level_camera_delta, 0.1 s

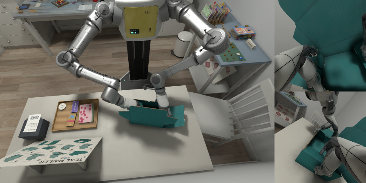R -30 814 349, 14 99 -2, 98 -14 -14, 28, tips 14 20 134, 16 82 135, 7 47 78, -11 44 70. L 142 809 331, 4 99 -11, -31 12 94, 104, tips 7 27 125, 25 -128 125, 7 -129 125, -11 -129 121. Base. Camera 873, -1 86 52, 100 1 0

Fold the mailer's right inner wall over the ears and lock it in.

R499505498501500511483t500506500i501494500m500500500r500500498 L501508502504500501500t500502499i500515505m500500500r500500500 B500500500
